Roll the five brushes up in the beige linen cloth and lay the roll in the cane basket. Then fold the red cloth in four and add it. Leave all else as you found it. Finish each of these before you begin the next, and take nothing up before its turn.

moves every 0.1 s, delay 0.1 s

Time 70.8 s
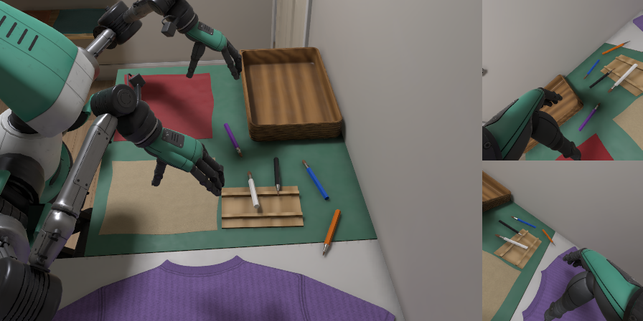C542 R473673427500600500600500499096t515488623i521606624m504606625r487607622l472604602e420660355 L481679529500600500400500501096t515512623i521394624m504394625r487393622l472396602e412676588

hold
Lm500502500
Li498500500m500519499r500511501l500502501
Li496500500m500544485r500542494l502524507
Li495500500m501555462r502563467l506554496
Lm502541456r503551448l507561468
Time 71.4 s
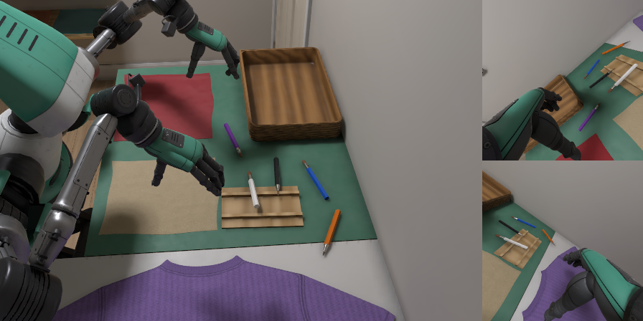C542 R473673427500600500600500499096t515488623i521606624m504606625r487607622l472604602e420660355 L481679529500600500400500501086t515512623i518395624m504427618r487422620l473411608e411676588

Li498500500m502518469l504538454
Lm501504487l502511463
Lm500501494l500500484
Li500501500m500500495r500500495l501500494
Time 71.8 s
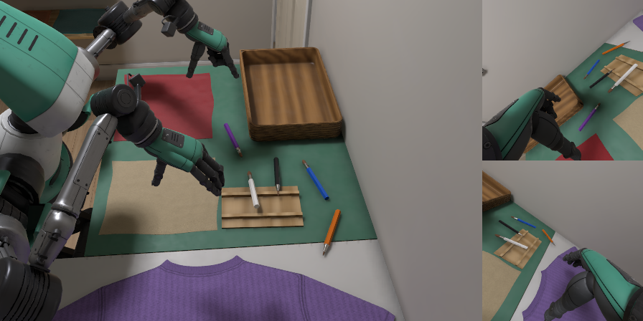C542 R473673427500600500600500499096t515488623i521606624m504606625r487607622l472604602e420660355 L481679529500600500400500501072t515512623i516395624m506456579r490460571l479461563e411676588

L513500491500498500500t500494501i500506501l500500498
L534499476500495500500t500489501i500511501
L551500464500493500500t500488501i500514498
L556501459500492500500t500489499i499514492
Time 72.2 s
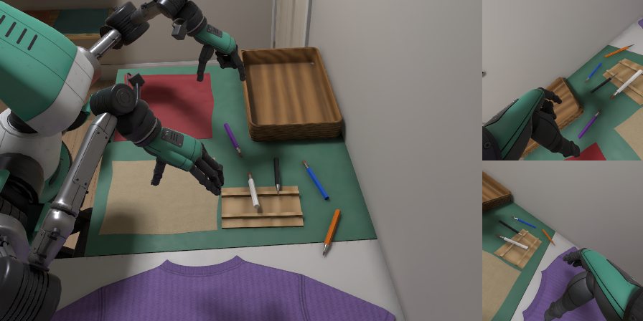C542 R473673427500600500600500499096t515488623i521606624m504606625r487607622l472604602e420660355 L489679524500600500400500497059t515504624i516404625m506456574r490460567l479461560e418675585

L556502460500491500500t500489494i500514485e545488457
L555504460500491499500t500487485i501512485e540488454
L554507461500491499500t500489484i501510491e535490452
L554513461500491499500t500491488i501510497e532495449
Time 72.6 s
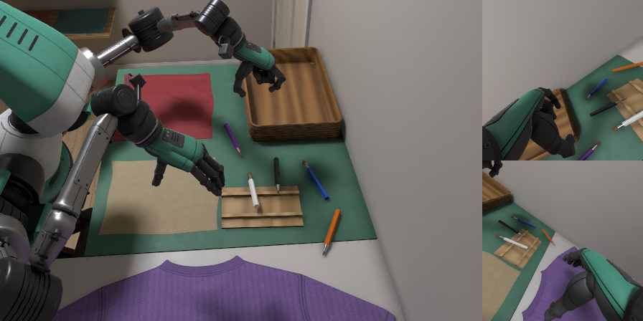C542 R473674427500600500600500499096t515488623i521606624m504606625r487607622l472604602e420660355 L511680508499600500401499485033t516488615i516423609m506456574r490460566l479461560e437670568

L551517464499492499500t501489495i501505500e527497450
L545522468499493499500t502490498i501505500
L535522475500495498500t500500499i500503499r500499499
L526520482500496498500t500501499i501505498m500500497r500500498l500499498
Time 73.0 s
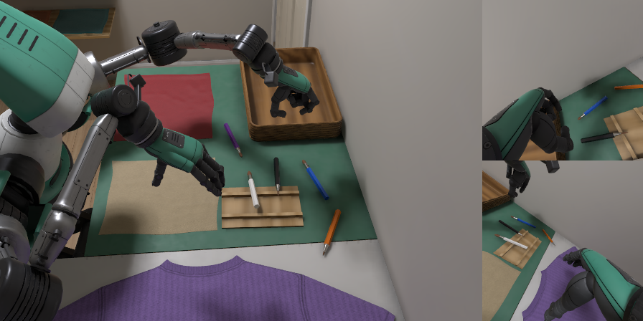C542 R473674427500600500600500499096t515488623i521606624m504606625r487607622l472604602e420660355 L530688494499600500403499475018t517476607i517431608m506456574r490460566l479461560e448668548

R499499500 L519517487500497499500t500501500i500501500m500501500r500499500l501500500
L516517490500497499500t500498500m500500501r500500501
L514519490500498499500t501496500r500500501l500500501
L513521491500498499500t500499500i500502500
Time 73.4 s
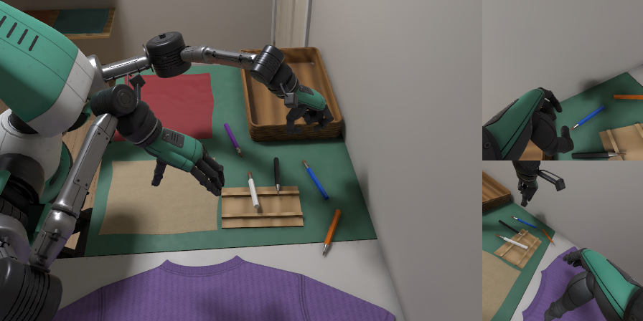C542 R473673427500600500600500499096t515488623i521606624m504606625r487607622l472604602e420660355 L537694489499600500404500472018t517477606i517433608m506457574r490460566l479461559e452671538

L512522491500498500500t500497499i500504498m500500498r500500497l500500498
L510523492500498500500t500499500i500501500m500501500r499500500l501500500
L509523493t500498500i500498500m500500501
L507524495500499499500m500500501r500500501l500500501
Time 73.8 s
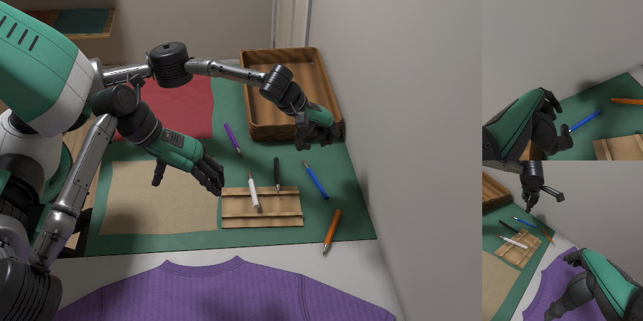C542 R473673427500600500600500499096t515488623i521606624m504606625r487607622l472604602e420660355 L543704485500600500405500469013t517474606i518435607m506457573r490460565l479461559e454674532

L506525496500499499500
L505525496500499500500e501508495
L504525497
L503525498500499500500
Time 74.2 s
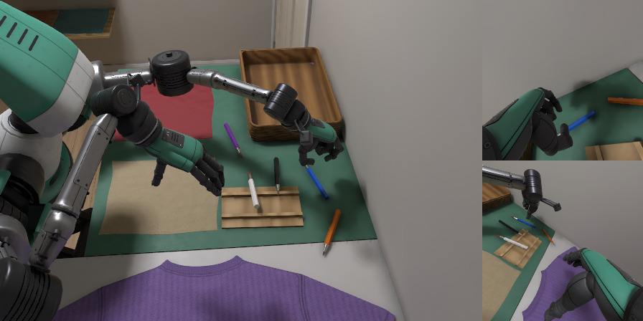C542 R473673427500600500600500499096t515488623i521606624m504606625r487607622l472604602e420660355 L545714484500600500405500468014t517473606i517432607m506457574r490460566l479461560e455679529

L502527499
L502526499
L501520499
hold
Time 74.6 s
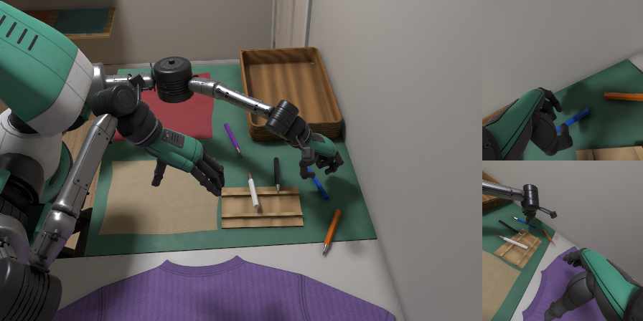C542 R473674427500600500600500499096t515488623i521606624m504606625r487607622l472604602e420660354 L546725483500600500406500467014t517473606i517432607m506457574r490460566l479461560e455683528

hold
hold
hold
hold
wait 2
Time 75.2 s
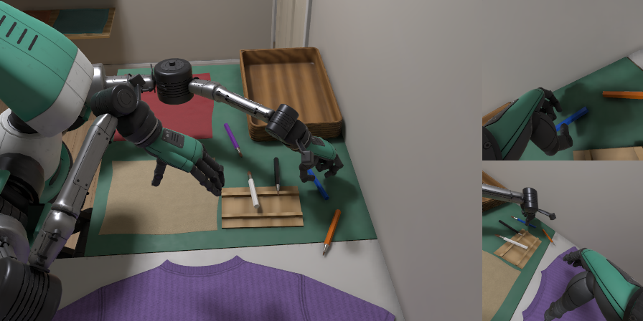C542 R473673427500600500600500499096t515488623i521606624m504606625r487607622l472604602e420660354 L546726483500600500406500467014t517473606i517432607m506457574r490460566l479461560e455685528

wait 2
L499502500
L499504500
L499506500
L500506500
L500506500
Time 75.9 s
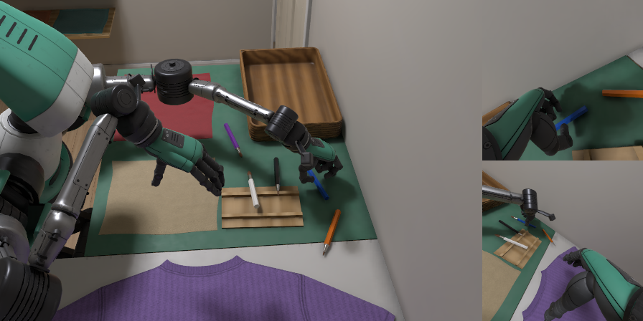C542 R473673427500600500600500499096t515488623i521606624m504606625r487607622l472604602e420660354 L546727483500600500406500467014t517473606i517432607m506457574r490460566l479461560e455685529

L500506499
L499506499499501500500
L499505500
L500504501
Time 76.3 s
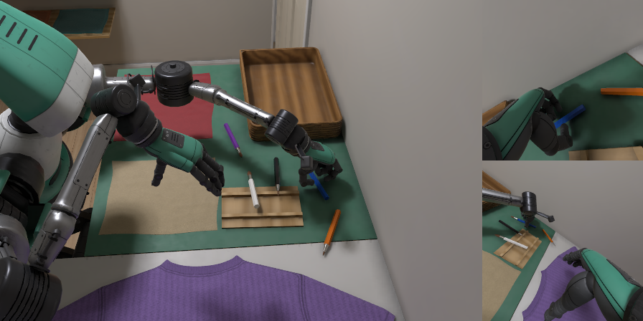C542 R473673427500600500600500499096t515488623i521606624m504606625r487607622l472604602e420660354 L546729483500600500406500467014t517473606i517432607m506457574r490460566l479461560e455687529

L500504500
L500504500
L499504500
L499504500
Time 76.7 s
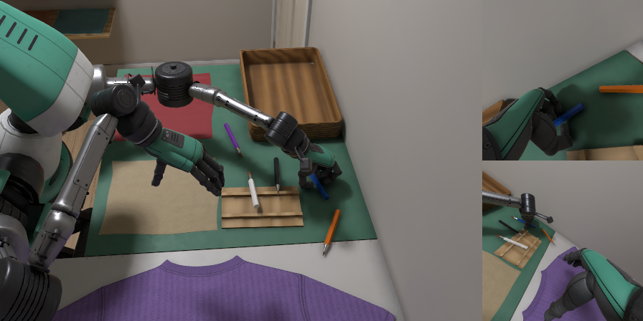C542 R473673427500600500600500499096t515488623i521606624m504606625r487607622l472604602e420660354 L546732483500600500405500468014t517473606i517432607m506457574r490460566l479461560e455688529

L500504500
L500505500
L500499500
Li499500502
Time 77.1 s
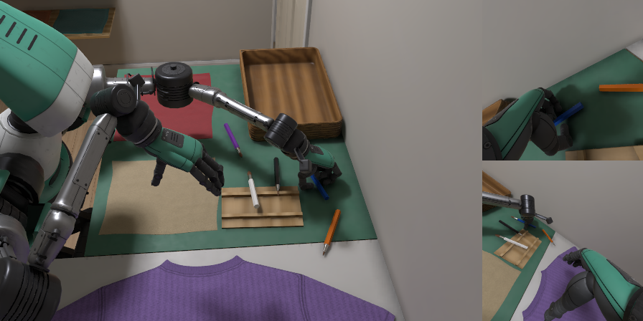C542 R473673427500600500600500499096t515488623i521606624m504606625r487607622l472604602e420660354 L546733483500600500405500468014t517473606i518433606m506457574r490460566l479461560e455688529

L500499500
hold
hold
hold
L500501500501500500500
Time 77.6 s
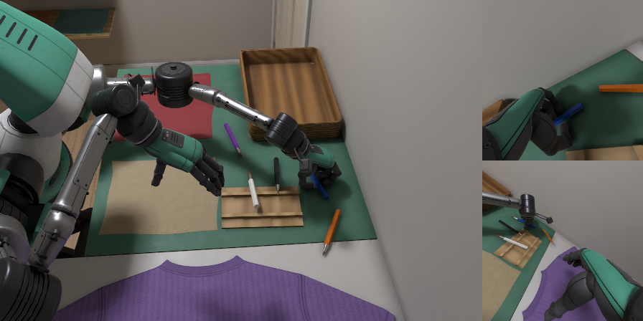C542 R473673427500600500600500499096t515488623i521606624m504606625r487607622l472604602e420660354 L546732483500600500405500468014t517473606i517433608m506457574r490460566l479461560e455688529

L499502500t500498500i500503500
Lt501495500i501505500
Li501505500
Li500505500
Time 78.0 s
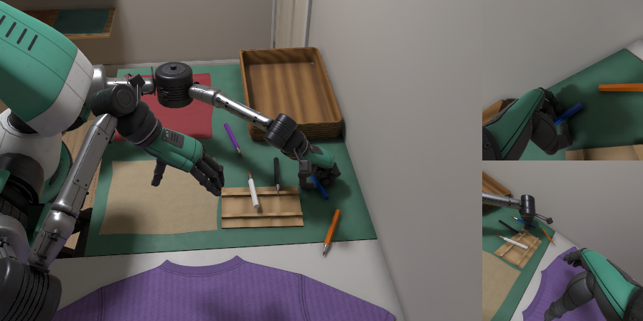C542 R473673427500600500600500499096t515488623i521606624m504606625r487607622l472604602e420660354 L546732483500600500405500468009t517470606i518436607m506457574r490460566l479461560e455688529

Li500505500
Lt500499500
Lt500498500i501504500
Lt500497500i501504500
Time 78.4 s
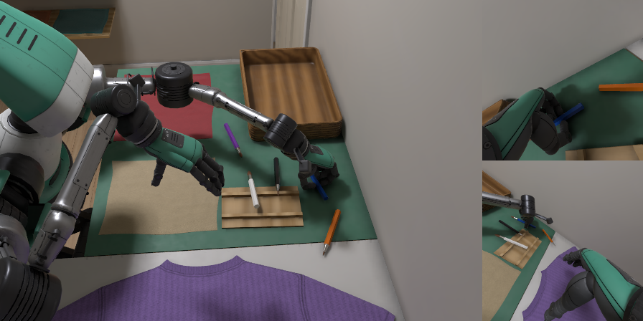C542 R473673427500600500600500499096t515488623i521606624m504606625r487607622l472604602e420660354 L546732483500600500405500468004t518468606i518441607m506457574r490460566l479461560e455688529

Lt500501500i500500501
Lt500498499i500501499m500500499r500500499l500500499
Lt500496498i500504498m500500497r500500497l501500497
hold
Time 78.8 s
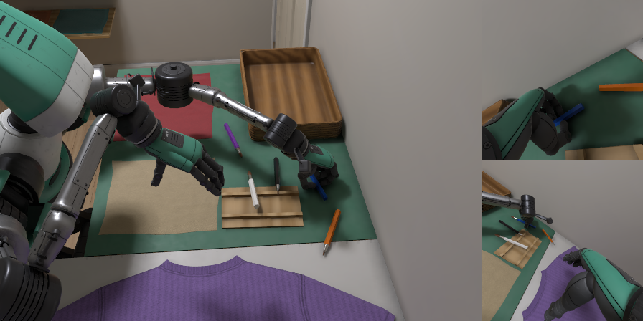C542 R473673427500600500600500499096t515488623i521606624m504606625r487607622l472604602e420660354 L546732483500600500405500468003t518467606i519442607m506457573r490460565l479461559e455688529

L500501500t501495498i501505498m500500497r500500497l501499497
Lm500500497r500500497l501500497
Lm500500497
Lt500495498m500500497r500500497l500500498
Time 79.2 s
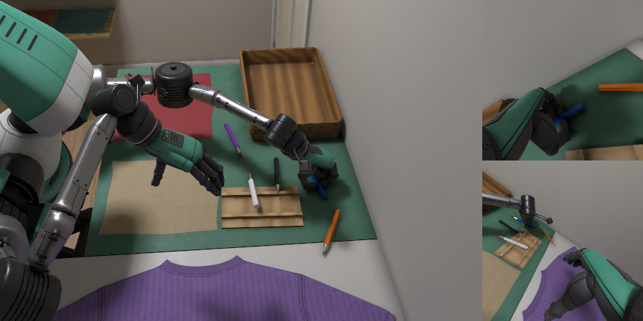C542 R473673427500600500600500499096t515488623i521606624m504606625r487607622l472604602e420660354 L546733483500600500405500468001t518466606i519443607m506457569r490460561l479461555e455688529

Lm500500497r500500497l500500498
hold
Lm500500497r500499498l500499498
hold
L500500500
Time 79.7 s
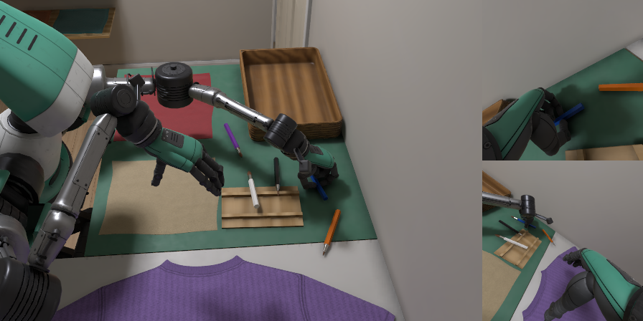C542 R473673427500600500600500499096t515488623i521606624m504606625r487607622l472604602e420660354 L546733483500600500405500468001t518466606i519443607m506457566r491460558l479460553e455688529

L500497500m500499498r499499499l500499499
L500493500
L500486500
L500480500t501495498i501505498m500499500r500498499
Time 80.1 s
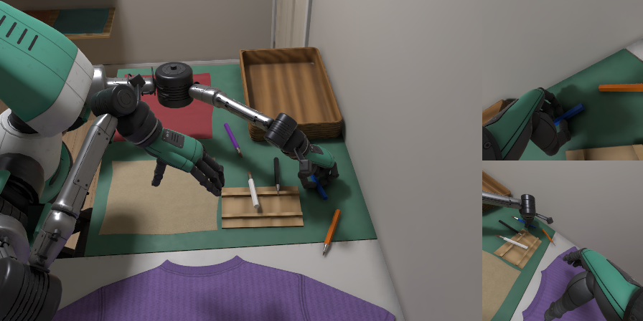C542 R473674427500600500600500499096t515488623i521606624m504606625r487607622l472604602e420660354 L546732483500600500405500468002t518466606i519443607m506456563r490459557l478459551e455688529

L500476500
L500476500
L500484500
hold
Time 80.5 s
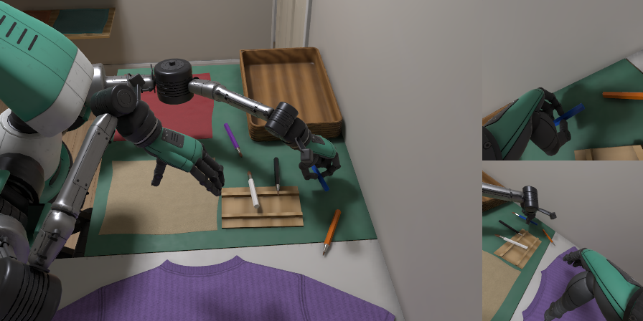C542 R473673427500600500600500499096t515488623i521606624m504606625r487607622l472604602e420660354 L546724483500600500405500468002t518466606i519443607m506455563r490457556l478459551e455684529

hold
hold
hold
L482489498500507500500
L466481496501514501500e494493537
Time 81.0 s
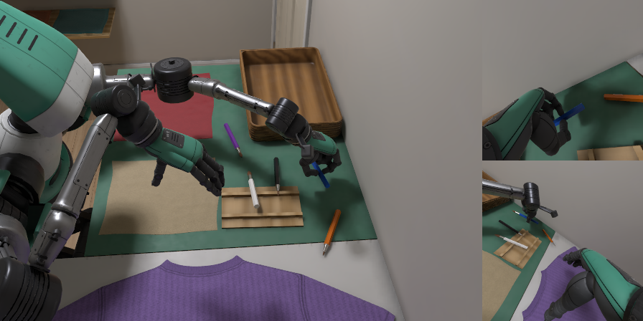C542 R473673427500600500600500499096t515488623i521606624m504606625r487607622l472604602e420660354 L546722483500600500405500468002t518466606i519443607m506455563r490457556l478459551e455684528

L458482497501518501500
L460492497501519502500
L462498497501520503500
L462500497501520503500
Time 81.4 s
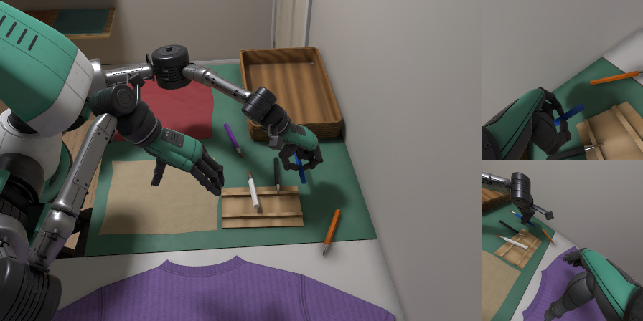C542 R473673427500600500600500499096t515488623i521606624m504606625r487607622l472604602e420660354 L532716481499600502401500489002t518466606i519443607m506455563r490457556l478459551e452682543

L462500497501520502500
L462500497501520502500e489501525
L463499496501520502500
L463499496501520502500
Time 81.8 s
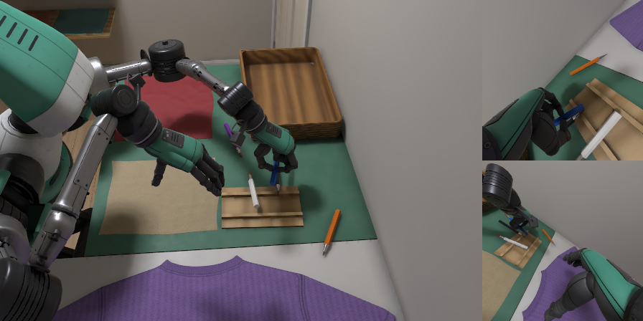C542 R473673427500600500600500499096t515488623i521606624m504606625r487607622l472604602e420660354 L518717480497600504401497516002t518466606i519443607m506455563r490457556l478459551e448684554

L463500496501520503500
L463500497501520503500
L463499497501519502500
L463499496501519502500
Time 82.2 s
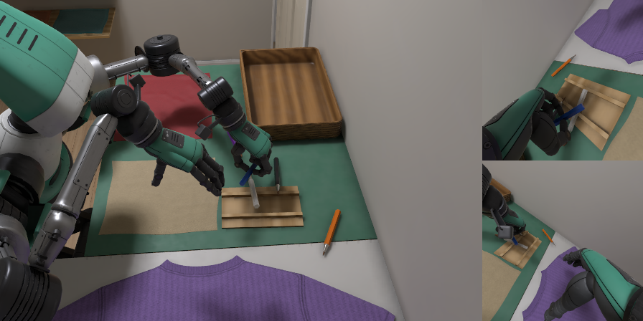C542 R473673427500600500600500499096t515488623i521606624m504606625r487607622l472604602e420660354 L503717478496600506409494542002t518466606i519443607m506455563r490457556l478459551e444685561

L463499496501519502500e491500513
L463500496501520503500e492499511
L463500497501520503500
L464500496501520502500
